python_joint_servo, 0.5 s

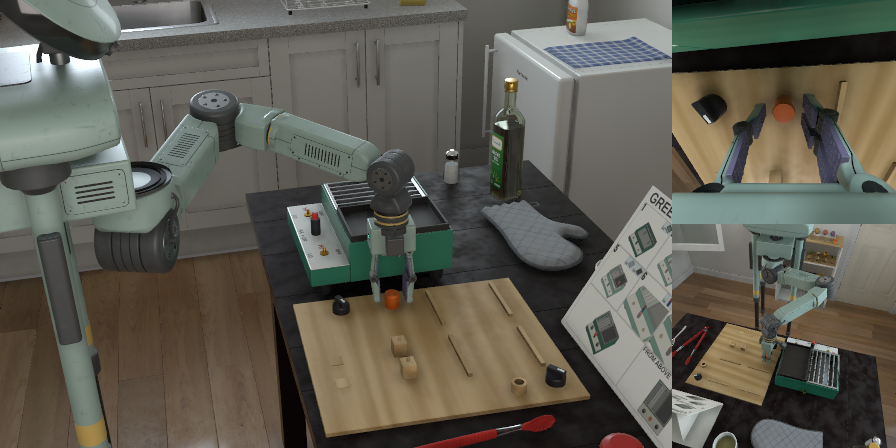R joints -63 102 96 112 81 80 -126, 684 57 43, 0 -1 -100, 98 -20 0, 46. Torso joints 618. Base. Camera 150 -1312 939, 27 85 -45, 95 -31 -4
arm.servo_j([-1.096, 1.773, 1.676, 1.952, 1.415, 1.395, -2.202])
arm.gripper.move(0.046)
torso.move(0.618)
base.move(0.000, 0.000, 0.000)

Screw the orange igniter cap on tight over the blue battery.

arm.gripper.move(0.001)
